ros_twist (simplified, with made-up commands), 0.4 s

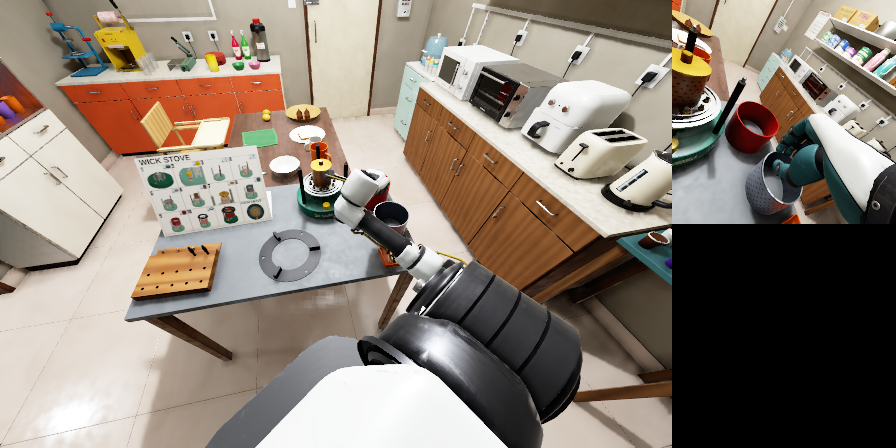R 406 -519 210, 14 -27 -95, 35 -89 30, 12, tips 15 34 124, 21 60 125, 4 62 125, -12 62 122, -28 64 109. Base. Head -41 49. Camera 52 -57 713, 49 -43 -76, -66 -75 0

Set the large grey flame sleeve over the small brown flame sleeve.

twist: {linear: {x: -0.094, y: -0.038, z: -0.114}, angular: {x: -0.08, y: -0.10, z: -0.39}}
gripper: {position: 0.015}
thumb: {thumb_x: 0.000, thumb_y: 0.000, thumb_z: 0.003}
index: {index_x: 0.000, index_y: 0.000, index_z: 0.001}
middle: {middle_x: 0.000, middle_y: -0.004, middle_z: 0.003}
ring: {ring_x: 0.000, ring_y: 0.000, ring_z: 0.000}
little: {little_x: 0.000, little_y: 0.000, little_z: 0.000}
cmd_vel: {linear: {x: 0.000, y: 0.000}, angular: {z: 0.000}}
head: {pan: 0.00, tilt: 0.00}
